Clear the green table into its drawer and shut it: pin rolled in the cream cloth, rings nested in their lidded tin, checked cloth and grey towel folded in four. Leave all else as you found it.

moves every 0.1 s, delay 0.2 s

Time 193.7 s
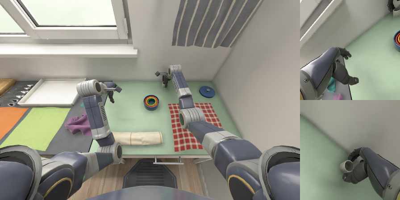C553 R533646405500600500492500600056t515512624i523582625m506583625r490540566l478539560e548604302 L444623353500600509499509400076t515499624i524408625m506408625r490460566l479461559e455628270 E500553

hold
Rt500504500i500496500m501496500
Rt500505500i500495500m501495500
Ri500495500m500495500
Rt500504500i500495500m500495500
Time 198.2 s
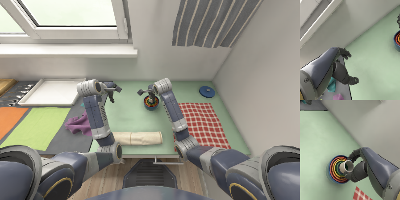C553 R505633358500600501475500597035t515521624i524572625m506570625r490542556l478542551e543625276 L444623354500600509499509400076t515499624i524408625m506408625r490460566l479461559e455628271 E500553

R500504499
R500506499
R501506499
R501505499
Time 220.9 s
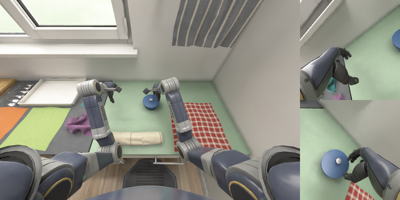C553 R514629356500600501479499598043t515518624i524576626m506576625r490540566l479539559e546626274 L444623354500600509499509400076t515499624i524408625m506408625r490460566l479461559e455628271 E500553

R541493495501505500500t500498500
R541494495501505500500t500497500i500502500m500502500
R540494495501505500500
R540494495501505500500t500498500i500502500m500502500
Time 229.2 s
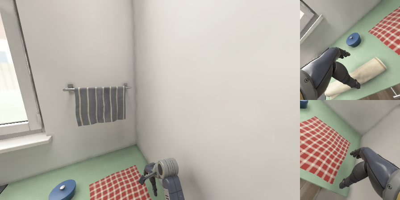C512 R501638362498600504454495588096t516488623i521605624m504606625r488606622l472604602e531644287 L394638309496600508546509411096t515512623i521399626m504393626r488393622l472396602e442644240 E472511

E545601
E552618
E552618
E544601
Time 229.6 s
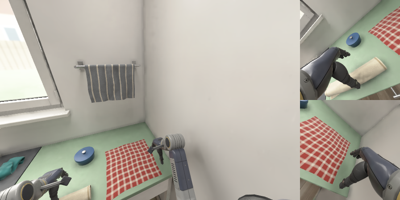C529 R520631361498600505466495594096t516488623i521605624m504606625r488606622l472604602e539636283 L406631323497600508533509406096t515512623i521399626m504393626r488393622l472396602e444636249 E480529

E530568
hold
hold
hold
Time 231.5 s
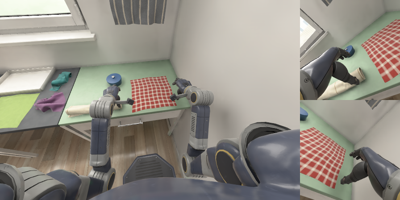C554 R542621353494593537486463592089t515496625i521598626m504603625r488600622l473599605e550633248 L458620340495594534514535407089t515504625i521401626m504398626r488399622l472400604e448633240 E491554

R498504486512500502500 L531505492512500502500t500490501i500504501m500502500
R498505485512500502500t500490498i500505498m500501500 L528507492513500502500t500502500i500499500m500501500
R498505485512500502500i500506498m500501500 L526509492514500502500
R499505486512500502500 L524508492514500502500
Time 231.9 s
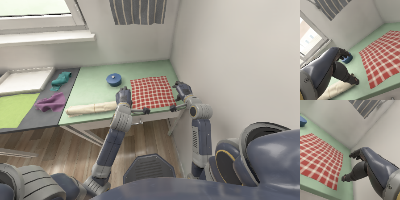C554 R541622348492586551487449585073t515508627i521593628m504599625r488600622l473599604e551631234 L471621338492587549513549414084t515500626i521402626m504400626r488400622l472403606e445633234 E491554

R500503492508501501500 L515505495509501501500t500503499
L505501498
R500499500500500500500
hold
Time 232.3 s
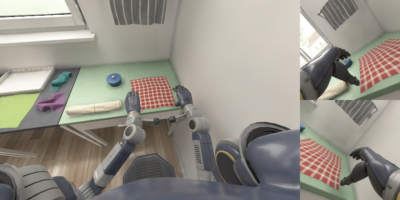C554 R541624344491576564489435576090t515494625i521599626m504600625r488600622l473599604e552625218 L481624336491576564510565424090t515505625i521401626m504400626r488400622l473404606e440632229 E491554

hold
hold
hold
hold
L499499499
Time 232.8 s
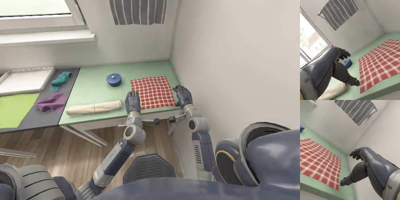C554 R541624344491577564489436576090t515494625i521599626m504600625r488600622l473599604e552625218 L481623335491577564511564424090t515506625i521401626m504400626r488400622l473404606e440632228 E491554

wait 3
R500501499 L500502499
R500507499e501507500 L500507499e500507501
R500514499e501515500 L500514499e500515501
R500520499e500520499 L500520499e500520500
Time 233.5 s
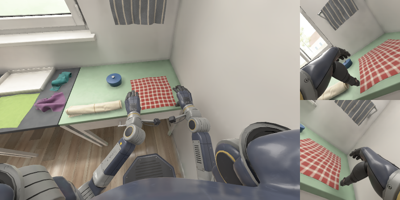C554 R541624344491577564489436576090t515494625i521599626m504600625r488600622l473599604e553625218 L481624335491577564511564424090t515506625i521401626m504400626r488400622l473404606e439632228 E491554

R500524499e501520498 L500525499e499520498
R500525499e501520498 L500525499e499521499
R500522499e500521499 L500521499e500521500
R500521499e500521500 L500520499e500521500
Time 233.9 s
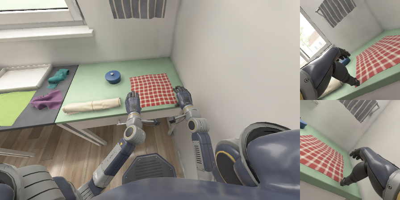C554 R541625344491577564489436576090t515494625i521599626m504600625r488600622l473599604e553625218 L481625335491577564511564424090t515506625i521401626m504400626r488400622l473404606e439632228 E491554

R499520499e500521500 L499520499e500521500
R499520499e500521500 L500520499e500521500
R500519499e500521500 L500519499e501521501
R500519499e500521500 L500520499e500521501
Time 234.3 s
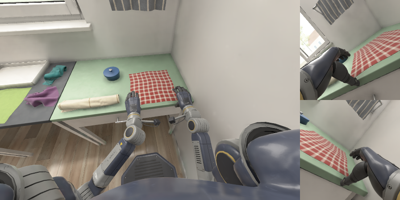C554 R540625344491577564489436576090t515494625i521599626m504600625r488600622l473599604e553625218 L481625335491577564511564424090t515506625i521401626m504400626r488400622l473404606e439632228 E491554

R500519499e500521500 L500519499e500521501
R500515499e499522502 L500515499e502521502
R500507499e499515502 L500507499e502514502
Re499505501
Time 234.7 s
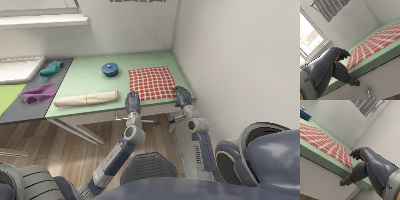C554 R541625344491577564489436576090t515494625i521599626m504600625r488600622l473599604e553623218 L481625335491577564511564424090t515506625i521401626m504400626r488400622l473404606e439631228 E491554

hold
hold
hold
R500501500 L499501499
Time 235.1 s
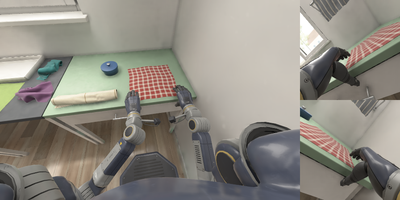C554 R541623344491577564489436576090t515494625i521599626m504600625r488600622l473599604e553625218 L481623335491577564511564424090t515506625i521401626m504400626r488400622l473404606e440632228 E491554

R500503500 L500504499
R500506499 L500506500
R500507499 L500507499
R500507499 L500508499
R500507499 L500508499
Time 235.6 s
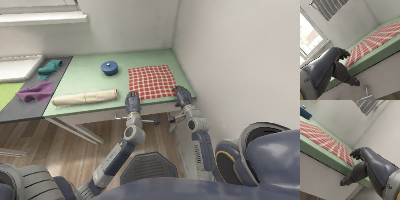C554 R541625344491577564489436576090t515494625i521599626m504600625r488600622l473599604e553625218 L481625335491577564511564424090t515506625i521401626m504400626r488400622l473404606e439632228 E491554

R500507499 L500507500
R499506500 L500505500
R499504500 L500504499
R500503499 L500503499
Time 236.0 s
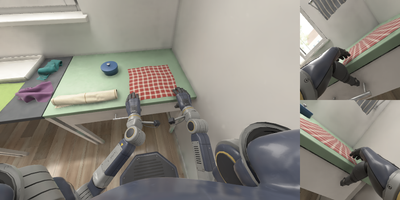C554 R541629344491577564489436576090t515494625i521599626m504600625r488600622l473599604e554624217 L481629336491577564511564424090t515506625i521401626m504400626r488400622l473404606e438632227 E491554

R500503499 L500503499
hold
hold
Li500501500
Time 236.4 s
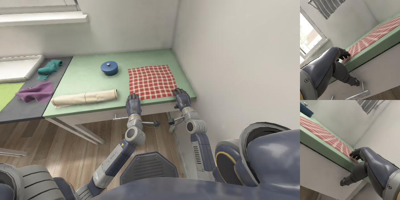C554 R541630344491576564489436576091t515494625i521600625m504600625r488600622l473599604e554624217 L481630336491576564511564424091t515506625i521400626m504400625r488400622l473404606e438632226 E491554

hold
R500500499m500499500
R501500496 L500500496
R501500492 L501500493m500502500
R501500490m500498500 L501500491i500502500
R501500490 L501500491
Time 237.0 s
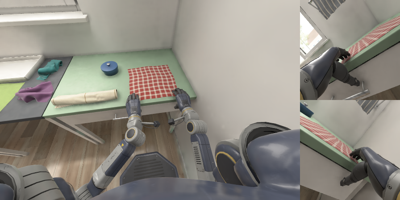C554 R541630343491576564489436576091t515494625i521600625m504601625r488600622l473599604e554623215 L481630334491576564511564424091t515506625i521400625m504400625r488400622l473404606e437631226 E491554

R502500491i500498500 L501500491
R502500491 L502500491
R501500491 L502500491
R501500491 L501500491m500502500
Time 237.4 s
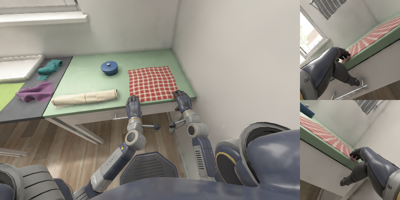C554 R541630339491576564489436576091t515494625i521600625m504600625r488600622l473599604e556620211 L482630331491576564511565424091t515506625i521401625m504400625r488400622l473404606e435631224 E491554

R501500490 L501500491
R501500490m500498501 L501500491
R501500491 L501500491
R501500491 L501500491
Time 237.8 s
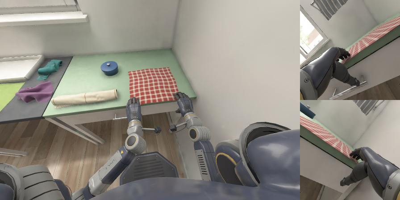C554 R542630335491576564489436576091t515494625i521600625m504600625r488600622l473599604e557617206 L482630327491576564510565424090t515506625i521401625m504401625r488400622l473404606e434630223 E491554

R501500491 L501500492
R502500492 L501500492i501501501
R501500495i500499501 L501501495
Rm500497500
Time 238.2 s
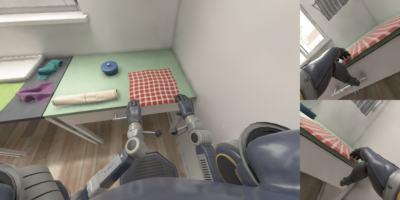C554 R542630332491576564489436576091t515494625i521599625m504600626r488600622l473599604e559614203 L483630324491576564511565424090t515506625i521401625m504401625r488400622l473404606e432630222 E491554

hold
hold
R500500500i500500499l500498501 L500499500i500502500m499503500l500498499
R500497503t500501500i500501500m500499500r500495500l500497502 L500496501t500498500i500501500m500502500r500506500l500501500
R499493506t500507501i500498501m500498500l500497502 L500492503499499499500t500493501i500503500m500503500
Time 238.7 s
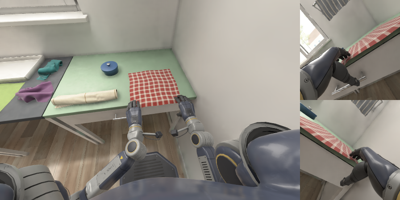C554 R542630331491576564489435576090t515494625i521599626m504599626r488600622l473599604e559613202 L483630323491576564511565424091t515506625i521400626m504401625r488400622l473404606e432630221 E491554

R499493508t500504500i500495500m500496500 L499493507t500496500i500504500m500504500
R498495509i500496500m500496500r500496500l500497501 L498496509500500500500t500497500m500506501r500503500l499499500
R498498510t500501499i500499499m500495500l500497501 L498498510t500498499i500504499m500504500
R498498510t500502499i500498499m500495499r500496500 L498498510t500497500i500504500m500505500r500505500l499501500
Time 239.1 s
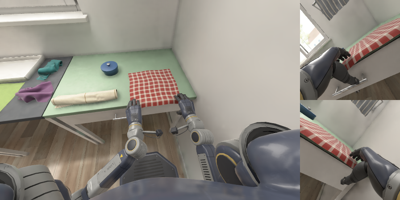C554 R542628334491577564489436576082t515499625i521595626m504596626r488595622l472596607e557617206 L483628325491577563512564424081t515501625i521405626m504405625r488405622l473408608e434630223 E491554

R498498510t500503500i500497500m500495500r500497500l500497501 L498498510t500497500i500504500
R498498510t500505500i500496500m500495500r500496500l500495502 L498498510t500496500i500506500m500505500r500505500l500504501
R499499510t500505500i500495500m500496500r500496500 L498498510
R499498509t500504500m500495500r500496500l500495501 L499498509t500497500i500505500m500505500r500505500l500504501
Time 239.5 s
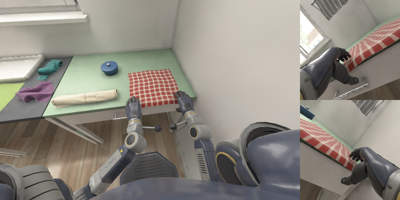C554 R541627338491577564489436576076t515501624i521593625m504591625r488591622l472593608e555620210 L482627329491577563511564424074t515498625i521409625m504410625r488410622l472409608e436631225 E491554

R499497504t500504500i500496500m500496500r500496500 L499498505t500496500i500504500
R500497499t500504500i500495500m500495500r500495500l500496500 L500497500i500505500m500505500r500505500l500505500
R500497497t500504500i500495500m500496500r500495500l500497500 L500497497t500496500
R500497497t500504500i500495500m500495500r500495500l500496500 L501497496t500496500i500505500m500505500r500505500l500504500
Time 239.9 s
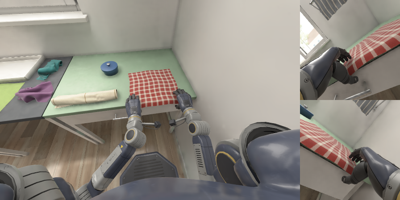C554 R541626341491577563489436576064t515507624i521588625m504584625r488586622l473586609e554623214 L481626333491577563511564424062t515493625i521416625m504416625r488416622l472413609e438632226 E491554

R500497497t500504500i500495500m500496500r500496500l500497500 L500498496t500496500l500503500
R500498497t500504500i500495500m500495500r500495500l500496500 L500498497t500492500i500505500m500505500r500505500l500505500
R500498497t500504500i500495500m500496500r500496500l500496500 L500497497t500496500i500504500m500504500
R500498497t500504500i500495500m500495500r500495500l500496500 L501497497t500496500i500505500m500505500r500505500l500505500
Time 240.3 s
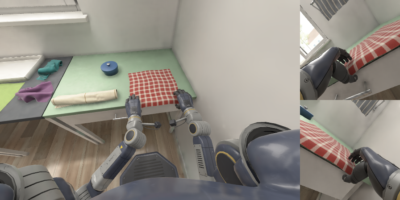C554 R541625340491577564489436576053t515511624i521581625m504579625r488580622l473581609e554622213 L482625332491577563511564424052t515489625i521421625m504421625r488421622l472419609e437631226 E491554

R500497497t500504500i500495500m500496500r500496500l500496500 L501498497t500496500i500504500m500504500
R500497497t500504500i500495500m500495500r500495500l500496500 L500497497t500495500i500505500m500505500r500505500l500505500
R500497497t500505500i500495500m500496500r500496500l500496500 L500497497t500495500m500504500r499504500
R501498497t500508500i500495500m500495500r500495500l500496500 L500498497t500495500i500505500m500505500r499505500l500505500
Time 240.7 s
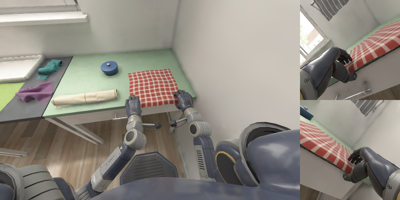C554 R541625339491577564489436576044t515516624i521576625m504574625r488575622l472577609e554622213 L482624331491577563511564424042t515484625i521426625m504426625r488425622l472424609e437631226 E491554

R501498497t500505500i500495500l500496500 L500499497t500495500r500504500
R500499497t500505500i500495500m500495500r500495500l500495500 L500499497t500495500i500505500m500505500r500505500l500505500
R500499497t500505500i500495500l500496500 L500499497t500494500
R500499497i500495500m500495500r500495500l500495500 L500499497t500494500i500505500m500505500r500505500l500505500
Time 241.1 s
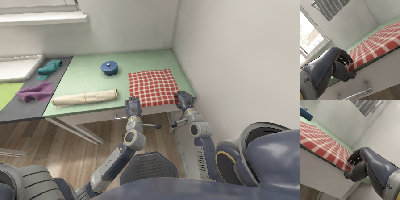C554 R541624338491577564489436576030t515523625i521568625m504568625r488569622l472571609e554621211 L482624330491577563511564424030t515477625i521432625m504432625r487432622l472430609e437631226 E491554

R500499497t500505500i500496500l500496500 L500499497t500494500
R500499497t500505500i500495500m500495500r500495500l500494500 L501499497t500495499m500501500r500506500l500506500
R500499497t500505500 L501499497t501488497i500506499m500504499r500506500l500506500
R501499497t500505500i500495500m500495500r500495500l500495500 L500499497t501482494i499510497m500506498r500506500l501506500
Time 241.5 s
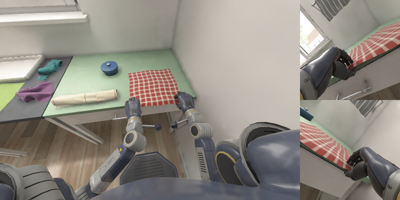C554 R541623337491577564489436576019t515528625i521563626m504563625r488563622l472565609e554620210 L482623329491577563511564424018t515470625i521437625m504437625r487437622l472435609e437631226 E491554

R501500497t499505500 L500500497t501484494
R500500497t500504499i500497499m500498499r500494500l500494500 L501500497t501490496i500506498m500504499r500503500l500502500
R500500497t501511497i500494498m500495498r500494500l501494500 L501500497
R501500497t502517494i500490496m500493497r500494500 L500499497i500506498l500501500
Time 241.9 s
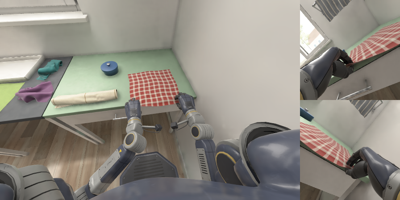C554 R542623337491576564489435576010t515534625i521558626m504560626r488558622l472560609e555620209 L482623328491577563511564424000t516458621i520443624m504442624r487443622l473441609e436631225 E491554

Rt501516494i500491497 Lt500492497m500504499r500501500l500502500
L500500499i499507498
Rl500499500 Lr500501500
Ri499492497 Lt501491497r500501500
